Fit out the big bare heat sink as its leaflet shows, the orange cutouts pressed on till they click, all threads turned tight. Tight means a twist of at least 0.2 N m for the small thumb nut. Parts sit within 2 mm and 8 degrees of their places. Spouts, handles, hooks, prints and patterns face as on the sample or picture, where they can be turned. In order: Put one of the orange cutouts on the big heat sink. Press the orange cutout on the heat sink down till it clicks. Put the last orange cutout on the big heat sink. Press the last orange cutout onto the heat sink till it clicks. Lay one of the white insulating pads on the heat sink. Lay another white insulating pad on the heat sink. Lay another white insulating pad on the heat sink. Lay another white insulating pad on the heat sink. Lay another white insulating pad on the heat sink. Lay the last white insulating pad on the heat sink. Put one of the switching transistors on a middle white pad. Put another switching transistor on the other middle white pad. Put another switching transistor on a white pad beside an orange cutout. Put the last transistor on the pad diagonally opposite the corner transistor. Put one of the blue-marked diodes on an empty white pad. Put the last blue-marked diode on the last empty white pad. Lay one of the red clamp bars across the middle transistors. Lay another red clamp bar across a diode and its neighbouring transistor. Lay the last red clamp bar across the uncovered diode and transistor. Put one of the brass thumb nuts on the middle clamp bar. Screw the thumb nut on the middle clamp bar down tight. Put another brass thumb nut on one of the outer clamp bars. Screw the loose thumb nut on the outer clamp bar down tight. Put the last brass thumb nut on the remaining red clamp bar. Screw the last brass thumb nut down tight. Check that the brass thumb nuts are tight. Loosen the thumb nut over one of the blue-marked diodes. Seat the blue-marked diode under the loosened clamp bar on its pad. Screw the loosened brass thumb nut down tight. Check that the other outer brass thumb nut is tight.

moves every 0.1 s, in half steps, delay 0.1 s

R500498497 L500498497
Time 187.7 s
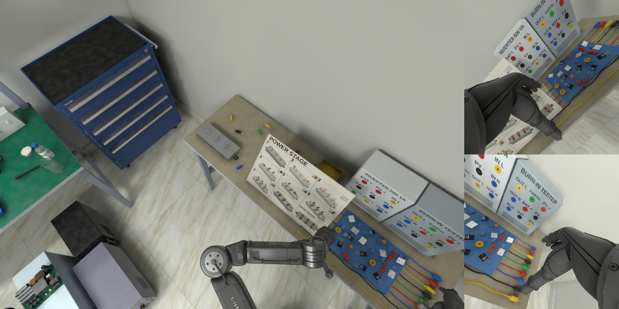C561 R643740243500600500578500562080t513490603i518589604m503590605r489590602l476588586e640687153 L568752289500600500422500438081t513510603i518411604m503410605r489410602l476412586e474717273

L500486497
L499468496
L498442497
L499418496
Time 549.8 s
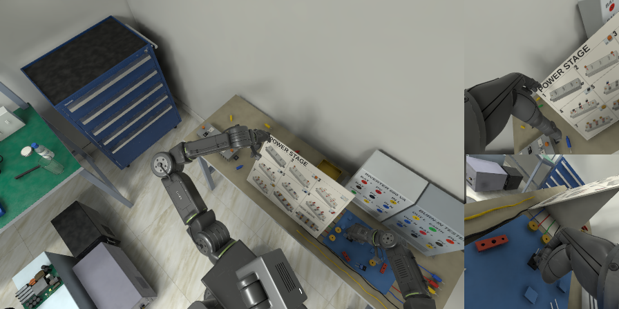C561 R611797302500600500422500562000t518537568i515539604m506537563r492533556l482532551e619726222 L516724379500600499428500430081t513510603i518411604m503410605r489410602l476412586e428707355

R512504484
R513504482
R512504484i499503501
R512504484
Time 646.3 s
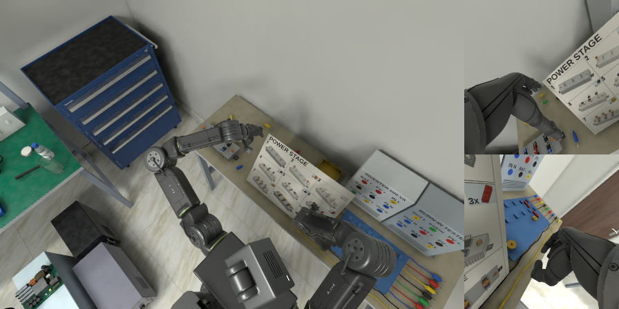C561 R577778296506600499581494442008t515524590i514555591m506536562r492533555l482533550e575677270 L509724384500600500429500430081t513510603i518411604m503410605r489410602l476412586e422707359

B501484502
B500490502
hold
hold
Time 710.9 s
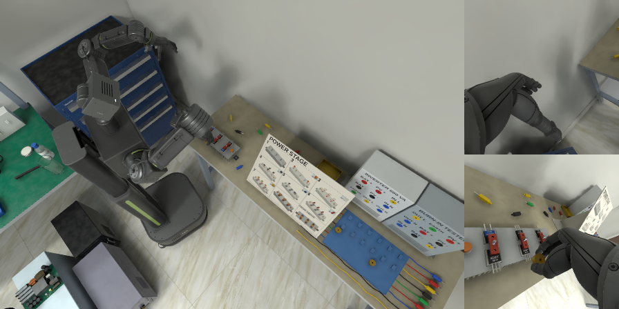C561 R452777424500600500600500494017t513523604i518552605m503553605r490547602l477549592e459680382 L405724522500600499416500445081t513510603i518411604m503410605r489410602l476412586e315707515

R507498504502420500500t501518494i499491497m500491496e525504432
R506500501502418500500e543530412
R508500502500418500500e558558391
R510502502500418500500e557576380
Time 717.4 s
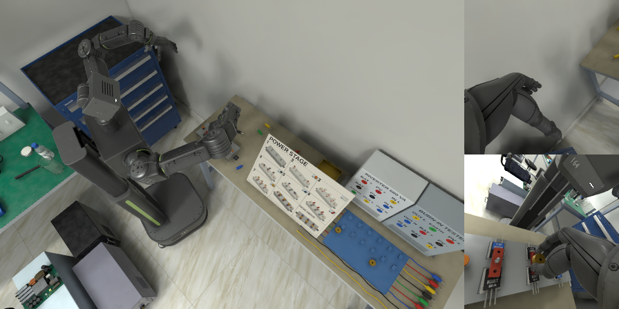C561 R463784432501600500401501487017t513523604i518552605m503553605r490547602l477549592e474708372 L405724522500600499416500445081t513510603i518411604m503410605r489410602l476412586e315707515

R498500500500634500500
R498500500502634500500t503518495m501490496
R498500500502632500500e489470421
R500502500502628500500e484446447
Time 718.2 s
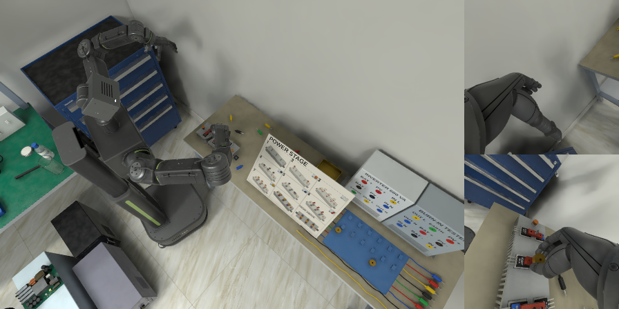C561 R463784432501600499473501596017t514523605i518552605m503553605r490547602l477549592e473702348 L405724522500600500416500445081t513510603i518411604m503410605r489410602l476412586e315707515

R497502497500556502500
R497504497500576500500
R500502500500604498500e524586479
R504500501500626498500
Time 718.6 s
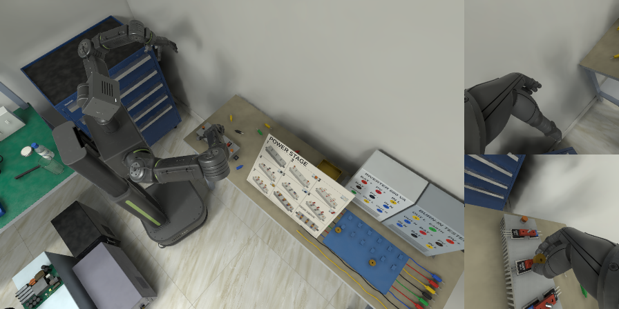C561 R462785432499600499506501600016t512524604i518551605m503554605r490547602l477549592e473700347 L405724522500600499416499445081t513510603i518411604m503410605r489410602l476412586e315707515

R504500501502636499500e516550560
R504500501502638499500e510520593
R502500500500636498500e492474632
R502500499499636498500e472434652
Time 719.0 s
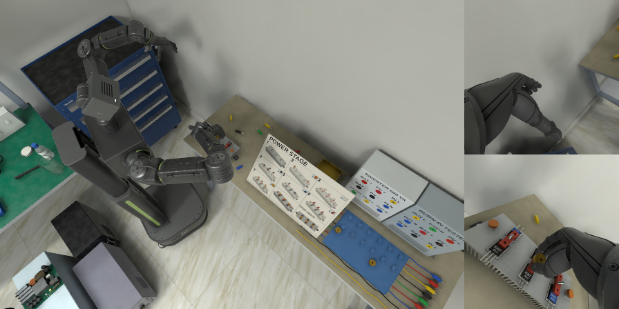C561 R463784433499600500572501569016t513524604i518552605m503554605r490547602l477549592e476710354 L405724522500600500416500445081t513510603i518411604m503410605r489410602l476412586e315707515

R503500497499634498500e447412662
R503500497497636497500e428410655
R503500495497636497500e417422642
R503500495496636499500e413436625
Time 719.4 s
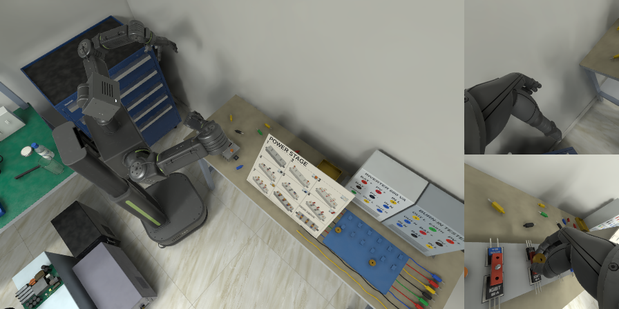C561 R463785433499600501600501508016t513524604i518552605m503554605r490547602l477549592e469697378 L405724522500600500416500445081t513510603i518411604m503410605r489410602l476412586e315707515

R501500494498632500500e428464598
R501500494500606500500e448484569
R499500496500574500500t501514496i499493498m500492497
R499500496500540500500t500505499i500497499m500497499
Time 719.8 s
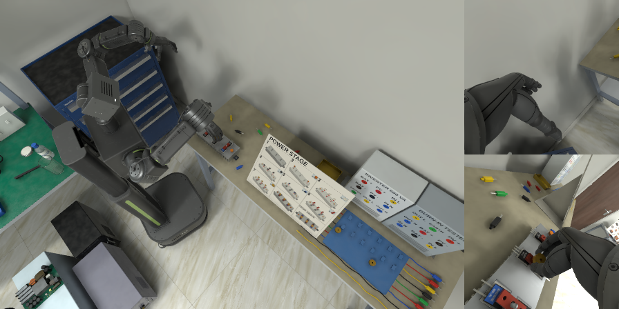C561 R464785433500600500572500431016t514524605i518552605m503553605r490547602l477549592e457689396 L405724522500600499416500445081t513510603i518411604m503410605r489410602l476412586e315707515

R499500498498520501500t500499500i500501500m500501500
R499500498i500501500r500502500l500502500
R499500498500504500500t501499500i500502500m500502500r500503500l500503500
R499500498500502500500t501498500i500503500m500502500r500503500l500503500
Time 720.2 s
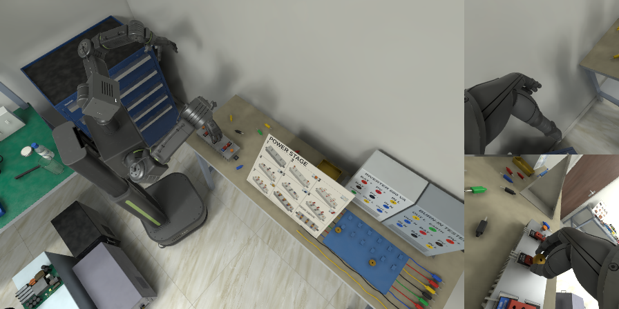C561 R464785433500600500558500419020t513521605i518553605m503555605r490547602l477549592e456690398 L405724522500600500416500445081t513510603i518411604m503410605r489410602l476412586e315707515

Rt500495500i500507500m500505500r500506500l500506500
Rt499494500i500509500m501507500r500512500l499512500
Rt499496500r500512500l499512500
Rt499500500i499502500m500502500r500507500l500507500
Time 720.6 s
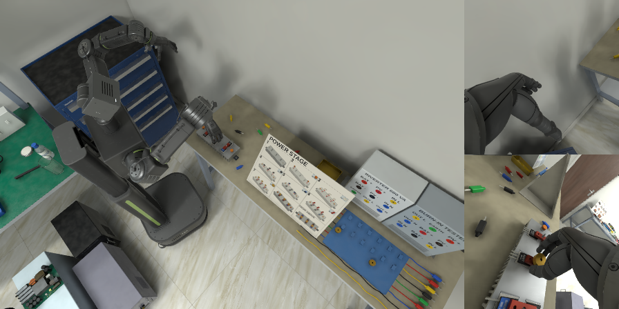C561 R464785433500600500558500418029t513517605i519559605m503560605r490555602l477557592e456690398 L405724522500600499416500445081t513510603i518411604m503410605r489410602l476412586e315707515

Rt499500500i499501500m500501500r500504500l501504500
hold
Rt500499500
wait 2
R497496497500486500500
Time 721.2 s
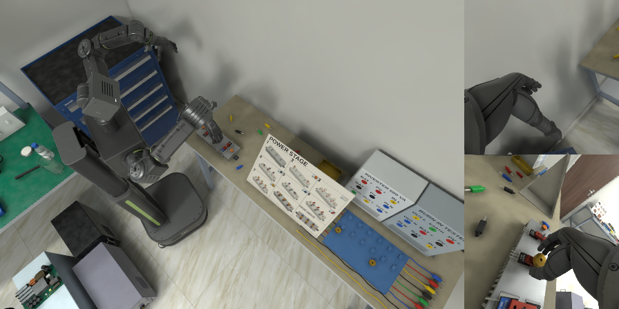C561 R464785433500600500558500418034t512516605i518563605m503563605r490563602l477565592e456690398 L405724522500600499416500445081t513510603i518411604m503410605r489410602l476412586e315707515

R493496496500466500500e490482498
R493496496500428500500e488470489
R495498497500394500500e501470469
R497498497500370500500e532488438
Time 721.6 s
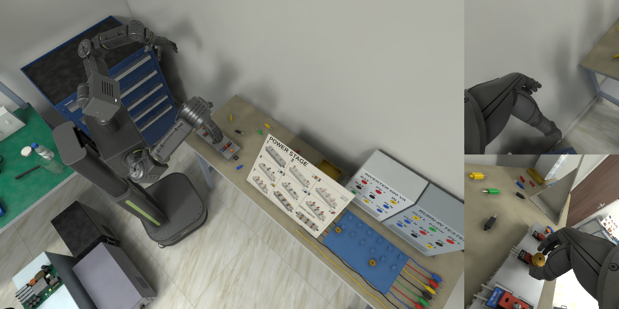C561 R463784433500600500576500435034t512516605i518563605m503563605r490563602l477565592e455687397 L405724522500600499416500445081t513510603i518411604m503410605r489410602l476412586e315707515

R497498495502362500500e563514404
R499500496502360500500e569522387
R497500497502360500500e575542364
R497500497502358500500e573566341
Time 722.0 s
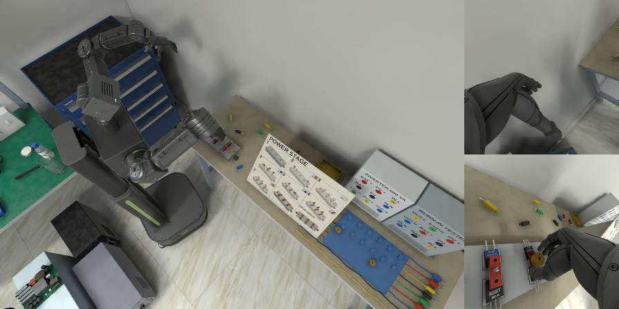C561 R463784432500600500599500510034t512516605i518563605m503563605r490563602l477565592e462687384 L405724522500600499416500445081t513510603i518411604m503410605r489410602l476412586e315707515

R495500497502358500500e567590323
R500498494502360500500e546592324
R504500493502364500500e525582352
R503500495502382500500e508550401
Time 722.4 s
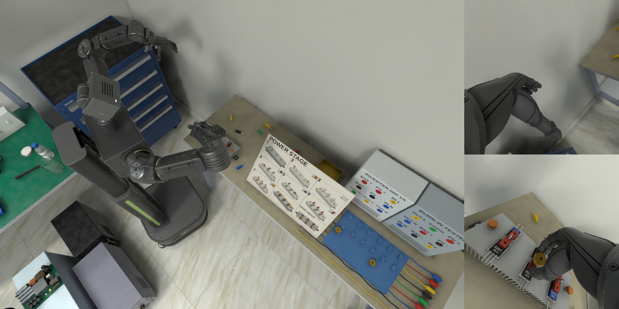C561 R462784432500600498560502580034t512516605i518563605m503563605r490563602l477565592e473699357 L405724522500600499416500445081t513510603i518411604m503410605r489410602l476412586e315707515

R503498497504402501500
R500498498504420501500
R502498499502428500500e484438531
R504498501502434500500e494472517
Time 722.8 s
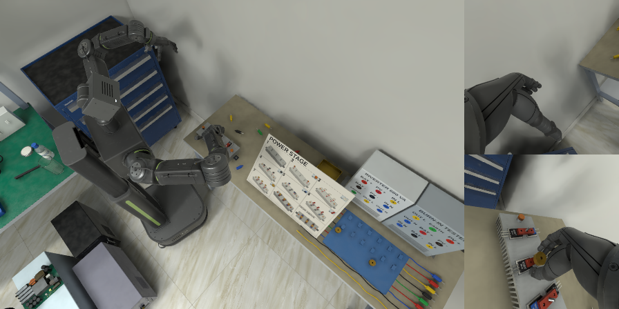C561 R462785432500600499505501600034t512516605i518563605m503563605r490563602l477565592e473702346 L405724522500600500416500445081t513510603i518411604m503410605r489410602l476412586e315707515

R505496503502438499500
R502498500502440500500e519586464
R501498496502440500500
R501500494502428500500
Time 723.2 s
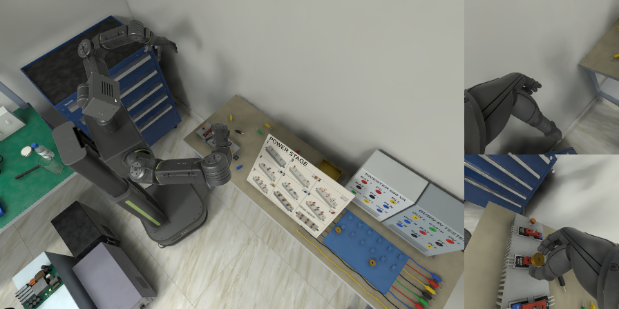C561 R463784432501600499473501596034t512516605i518563605m503563605r490563602l477565592e474703346 L405724522500600499416500445081t513510603i518411604m503410605r489410602l476412586e315707515

R501498496500402500500
R499498498500378500500
R498498500501362502500e511542587
R498500500501358502500
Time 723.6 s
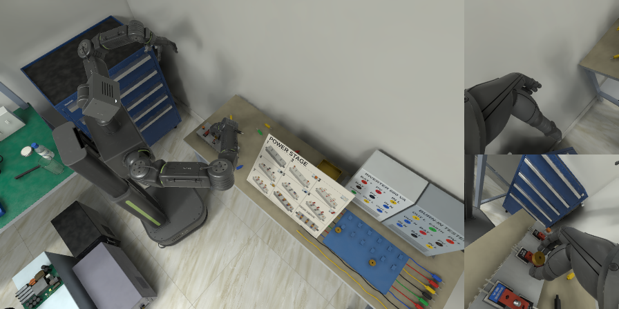C561 R464784432501600499422501563034t512516605i518563605m503563605r490563602l477565592e476717347 L405724522500600500416500445081t513510603i518411604m503410605r489410602l476412586e315707515

R498500501501358502500e495486627
R498498500500378500500t500506500i500495500m500495500r500495500l500497500e486460620
R500496500500420498500t500511500i500489500m500490500r500489500l500491500
Rt500505499i500498500m500499500r500494500l500493500e490472547
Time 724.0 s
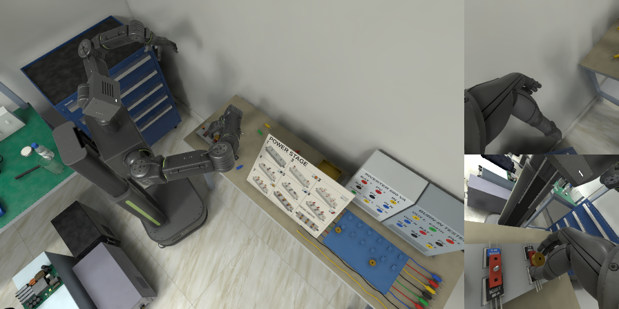C561 R463784432499600501400499490029t513518605i518560605m503560605r490561602l477563592e477718366 L405724522500600500416500445081t513510603i518411604m503410605r489410602l476412586e315707515

R501500496499490498500t500502500i500499500m500499500r500499500l500500499
R501500496499522498500t500500499i500499500m500495500r500497500l500498500
R499500496499566498500t501507498i500495499m500497499r500495500l500494500e506490452
R499500496500608498500t501514496i500491498m500497499
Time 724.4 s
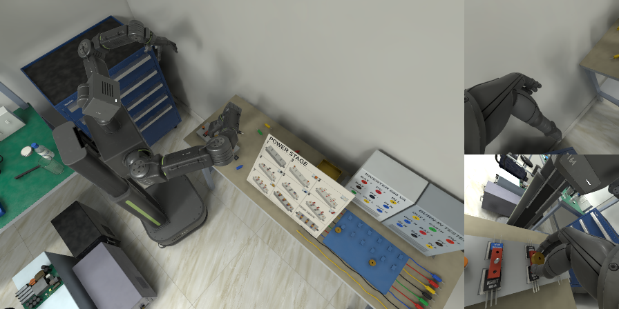C561 R463784432500600500401500487021t512522604i518556606m503555605r490555603l477558592e475714371 L405724522500600500416500445081t513510603i518411604m503410605r489410602l476412586e315707515

R499500496500632500500t502518495i500490497m500497498e507496390
R499498496502640500500t503519494i499490497e501500387
R499498496502642500500m500496499
R497498497502630500500i499488497m500495499r500499500l500499500e488468423
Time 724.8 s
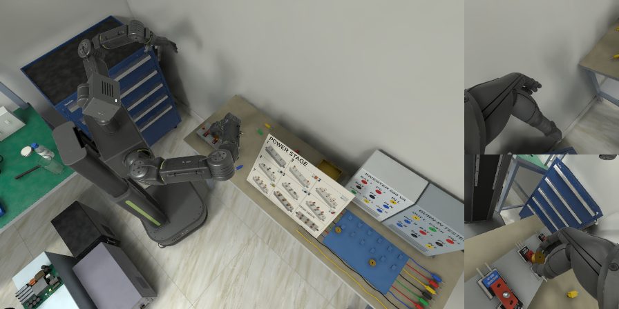C561 R464784432501600499418501558018t511525604i518556605m503555605r490551602l477553592e477713355 L405724522500600499416500445081t513510603i518411604m503410605r489410602l476412586e315707515

R496498499504602501500t504516495m500494498
R496498499504576501500i499487496
R496498499502558500500
R498498500500554500500
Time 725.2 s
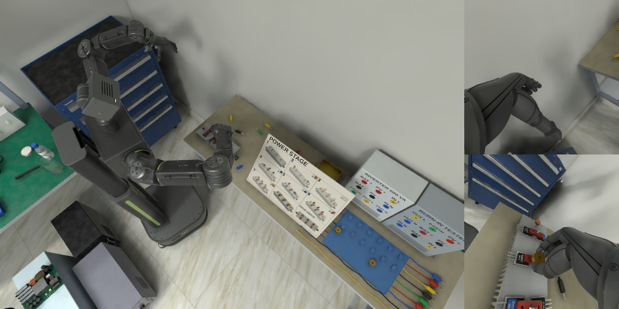C561 R463784432501600500464500593018t512525604i518556606m503554605r490550602l477552592e475707346 L405724522500600499416500445081t513510603i518411604m503410605r489410602l476412586e315707515

R499498498500552500500e477420544
R495498497500552502500
R494500499500554502500m501496499
R496498499502558500500e520580451
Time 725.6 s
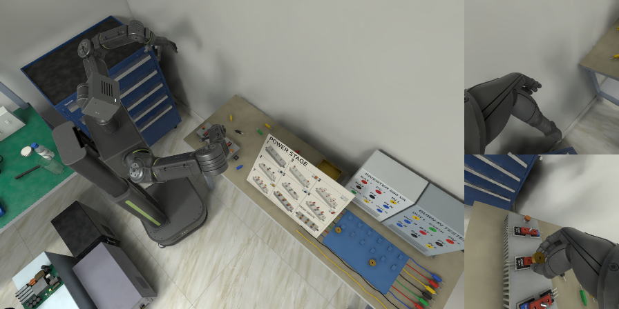C561 R463784432500600499494501600018t512525604i517556605m503554605r490550602l477552592e471694351 L405724522500600499416500445081t513510603i518411604m503410605r489410602l476412586e315707515

R499498498502562499500e523598450
R499498498502570499500e518592469
R498498500500594500500
R500498500500618500500
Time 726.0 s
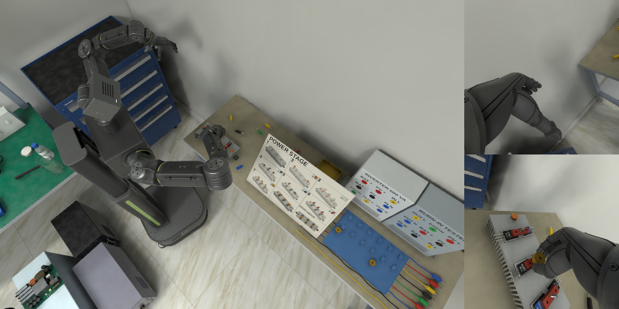C561 R463784432500600500530500595018t511525604i517556605m503555605r490550602l477552592e474707344 L405724522500600500416500445081t513510603i518411604m503410605r489410602l476412586e315707515

R500498500500634500500e511512597
R498498501500640498500t505517495m500495498e498466640
R498498501500642498500e474424669
R500498500499644498500e448402677
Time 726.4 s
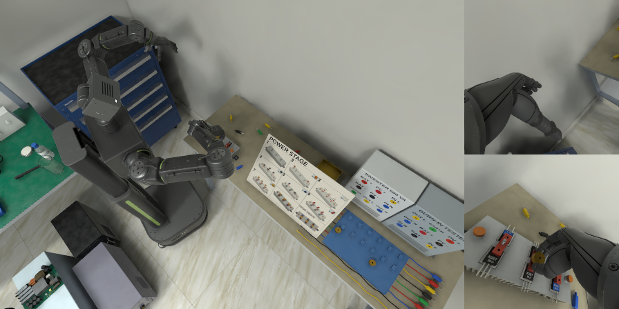C561 R463784432499600500587501549018t511525604i517556605m503555605r490550602l477552592e476711356 L405724522500600500416500445081t513510603i518411604m503410605r489410602l476412586e315707515

R500498498499644498500e430404666
R502498499497644497500e422424646
R502498499497644497500e427450620
R500498498498634500500e437472594
